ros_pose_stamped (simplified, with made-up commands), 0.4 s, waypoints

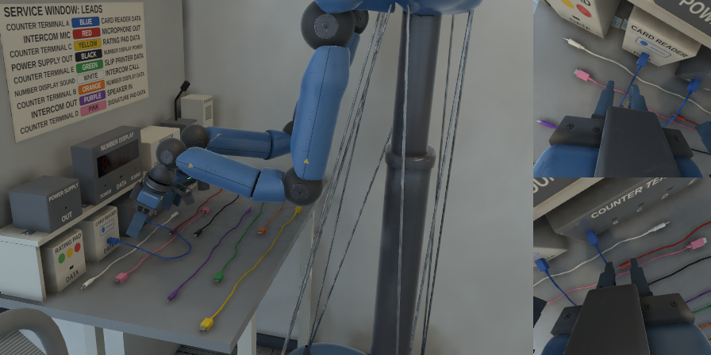R 521 71 94, 40 -14 -90, -32 -95 0, 29. L 535 263 95, 44 9 -89, 21 -98 1, 29. Base. Camera -77 1392 655, 22 -92 -32, -97 -24 1
right_pose: {position: {x: 0.5211, y: 0.0711, z: 0.0943}, orientation: {x: 0.963, y: -0.157, z: 0.215, w: 0.037}}
right_gripper: {position: 0.0288}
left_pose: {position: {x: 0.5350, y: 0.2631, z: 0.0948}, orientation: {x: -0.967, y: -0.104, z: -0.232, w: 0.021}}
left_gripper: {position: 0.0289}
base: {forward: 0.0000, left: 0.0000, turn_left: 0.000}

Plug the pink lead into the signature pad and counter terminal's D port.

right_pose: {position: {x: 0.5100, y: 0.0152, z: 0.0848}, orientation: {x: 0.904, y: -0.367, z: 0.201, w: 0.086}}
left_pose: {position: {x: 0.5354, y: 0.2926, z: 0.0909}, orientation: {x: -0.927, y: -0.302, z: -0.214, w: 0.068}}
base: {forward: 0.0002, left: 0.0000, turn_left: 0.000}
